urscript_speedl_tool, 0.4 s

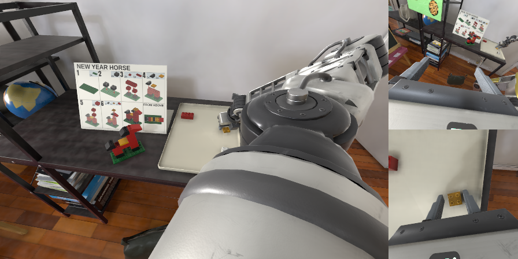R 151 502 564, -8 88 46, 99 0 17, 46. L -436 252 -303, -9 34 94, 99 -4 11, 110. Base. Head -62 43. Camera 527, 0 68 74, 100 0 0

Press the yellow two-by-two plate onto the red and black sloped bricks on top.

speedl(in_tool([-0.007, -0.001, 0.010, 0.00, 0.00, 0.00]), a=5) # right
rq_move(149) # right
speedl(in_tool([0.000, 0.000, 0.000, 0.00, 0.00, 0.00]), a=5) # left
rq_move(0) # left
set_base([0.000, 0.000, 0.000])
set_head([0.00, 0.00])
